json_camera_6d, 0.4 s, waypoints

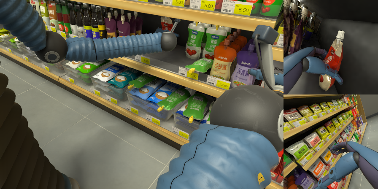R 291 -33 396, 33 -33 89, 94 18 -29, 116, tips 15 -27 139, 23 111 142, 6 111 142, -11 111 137. L 161 -333 1124, 58 -21 79, 79 37 -48, 60, tips 15 -4 143, 23 -78 142, 6 -78 142, -10 -76 138. Camera 866, -2 -81 -58
{"right": {"position": [0.291, -0.033, 0.396], "rotation": [0.067, -0.928, -0.366, 0.941, 0.181, -0.287], "gripper": 0.116, "thumb": [0.015, -0.027, 0.139], "index": [0.023, 0.111, 0.142], "middle": [0.006, 0.111, 0.142], "ring": [-0.011, 0.111, 0.137]}, "left": {"position": [0.161, -0.333, 1.124], "rotation": [0.190, -0.904, -0.384, 0.794, 0.371, -0.481], "gripper": 0.060, "thumb": [0.015, -0.004, 0.143], "index": [0.023, -0.078, 0.142], "middle": [0.006, -0.078, 0.142], "ring": [-0.010, -0.076, 0.138]}}

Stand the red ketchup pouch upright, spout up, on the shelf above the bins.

{"right": {"position": [0.291, -0.033, 0.396], "rotation": [0.066, -0.928, -0.367, 0.941, 0.181, -0.288], "gripper": 0.116, "thumb": [0.015, -0.027, 0.139], "index": [0.023, 0.111, 0.142], "middle": [0.006, 0.111, 0.142], "ring": [-0.011, 0.111, 0.137]}, "left": {"position": [0.163, -0.334, 1.125], "rotation": [0.183, -0.904, -0.387, 0.795, 0.368, -0.483], "gripper": 0.066, "thumb": [0.015, -0.001, 0.143], "index": [0.023, -0.082, 0.142], "middle": [0.006, -0.082, 0.142], "ring": [-0.010, -0.083, 0.138]}}
